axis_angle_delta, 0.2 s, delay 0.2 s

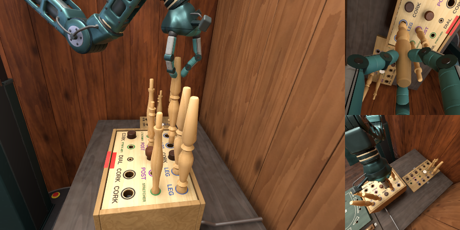R 578 -240 451, 0 0 -100, -99 15 0, 17, tips 0 -15 151, 15 9 152, -15 9 152. Base. Camera 486 -723 557, 16 88 -44, 99 -14 8

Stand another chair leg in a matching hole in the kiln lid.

position: -0.2 0.0 -1.6; gripper: 0.3; thumb: 0.0 1.7 -0.9; index: -2.3 -1.3 -1.4; middle: 2.3 -1.3 -1.5
base: 0.0 0.0 0.0
